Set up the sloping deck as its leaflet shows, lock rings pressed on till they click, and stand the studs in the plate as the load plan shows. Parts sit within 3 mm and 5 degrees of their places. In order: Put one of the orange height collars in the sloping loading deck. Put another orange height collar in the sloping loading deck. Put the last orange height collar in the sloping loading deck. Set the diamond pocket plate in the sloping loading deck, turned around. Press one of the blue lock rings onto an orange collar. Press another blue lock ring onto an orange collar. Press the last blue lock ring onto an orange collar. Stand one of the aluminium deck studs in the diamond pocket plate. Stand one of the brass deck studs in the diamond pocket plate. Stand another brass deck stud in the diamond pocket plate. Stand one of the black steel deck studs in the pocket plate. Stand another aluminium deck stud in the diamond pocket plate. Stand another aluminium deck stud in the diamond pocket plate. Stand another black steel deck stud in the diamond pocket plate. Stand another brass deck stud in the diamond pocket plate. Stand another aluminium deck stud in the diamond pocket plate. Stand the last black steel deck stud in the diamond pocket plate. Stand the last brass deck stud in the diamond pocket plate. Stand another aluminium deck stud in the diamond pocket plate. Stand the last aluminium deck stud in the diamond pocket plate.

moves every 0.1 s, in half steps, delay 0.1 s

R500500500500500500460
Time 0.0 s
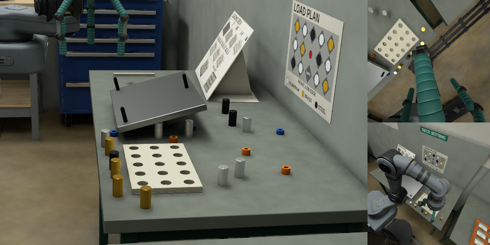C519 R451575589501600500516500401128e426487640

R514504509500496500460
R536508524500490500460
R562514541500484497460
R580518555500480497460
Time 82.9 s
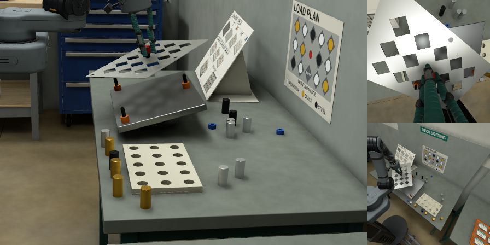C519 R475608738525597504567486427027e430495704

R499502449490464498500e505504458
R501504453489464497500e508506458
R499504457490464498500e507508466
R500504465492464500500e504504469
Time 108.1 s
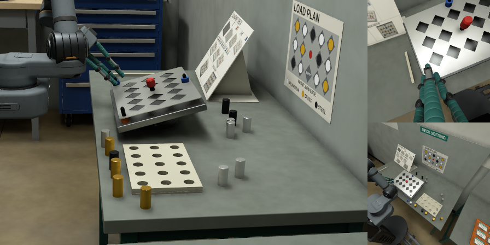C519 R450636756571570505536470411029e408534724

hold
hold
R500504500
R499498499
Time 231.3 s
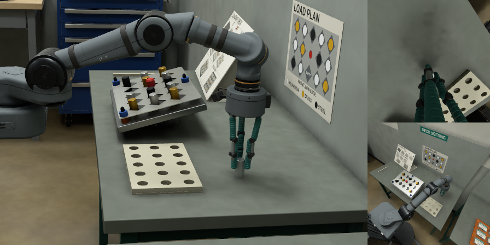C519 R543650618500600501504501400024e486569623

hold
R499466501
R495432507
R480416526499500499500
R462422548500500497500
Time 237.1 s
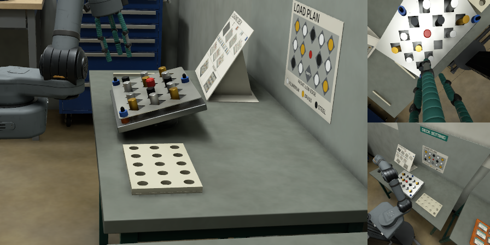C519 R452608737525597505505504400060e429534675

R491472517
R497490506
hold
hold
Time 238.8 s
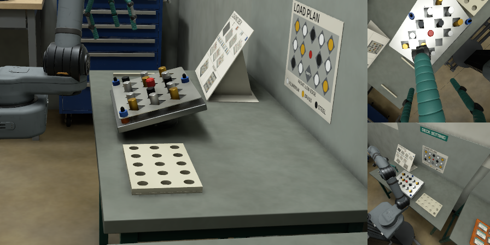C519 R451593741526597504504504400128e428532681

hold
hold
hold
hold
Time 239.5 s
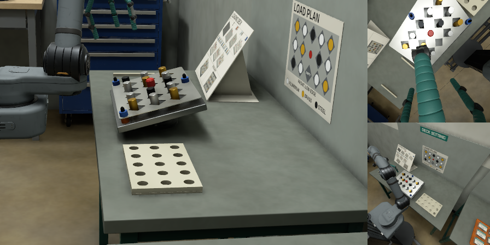C519 R451593741526597504504503400128e428532681

done
